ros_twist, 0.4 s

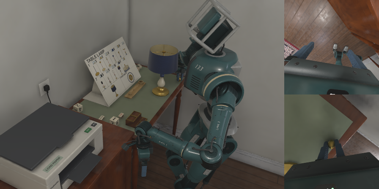R -34 -732 740, -1 -1 -100, -98 -20 1, 22. L 418 302 880, 0 1 -100, 0 -100 -1, 110. Base. Camera 586 1262 1885, -13 -83 -54, -99 13 4

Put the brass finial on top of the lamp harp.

right_twist: {linear: {x: 0.000, y: 0.000, z: 0.040}, angular: {x: 0.00, y: 0.00, z: 0.00}}
right_gripper: {position: 0.017}
left_twist: {linear: {x: 0.000, y: 0.000, z: 0.000}, angular: {x: 0.00, y: 0.00, z: 0.00}}
left_gripper: {position: 0.110}
cmd_vel: {linear: {x: 0.000, y: 0.000}, angular: {z: 0.000}}
